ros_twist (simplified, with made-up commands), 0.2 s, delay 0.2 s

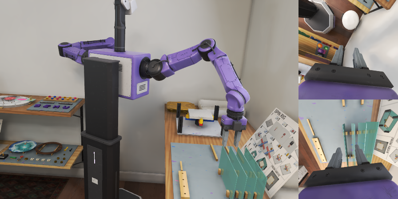R -75 -713 178, 0 1 -100, 58 -82 -1, 42. L 393 351 293, 0 0 -100, 71 71 0, 33. Base. Camera -1137 -930 666, 82 49 -29, 53 -85 5

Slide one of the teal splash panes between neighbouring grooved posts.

right_twist: {linear: {x: -0.031, y: -0.015, z: -0.027}, angular: {x: 0.02, y: 0.02, z: -0.05}}
right_gripper: {position: 0.042}
left_twist: {linear: {x: 0.000, y: 0.000, z: 0.000}, angular: {x: 0.00, y: 0.00, z: 0.00}}
left_gripper: {position: 0.033}
cmd_vel: {linear: {x: 0.000, y: 0.000}, angular: {z: 0.00}}
